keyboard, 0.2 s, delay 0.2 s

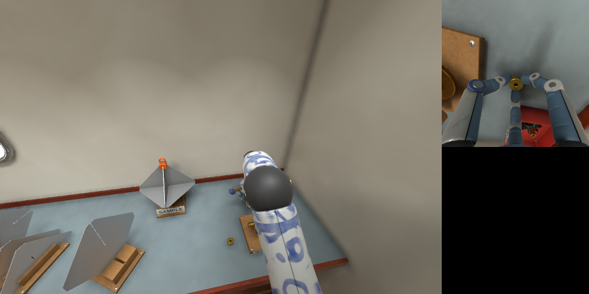R 129 648 529, 2 100 0, 9 0 100, 23, tips 0 -18 147, 17 10 147, -18 11 147. Base. Camera 669, 0 54 84, 100 0 0

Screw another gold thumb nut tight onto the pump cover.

> x18 thumb 0 9 -4 index -10 -6 -6 middle 11 -6 -6
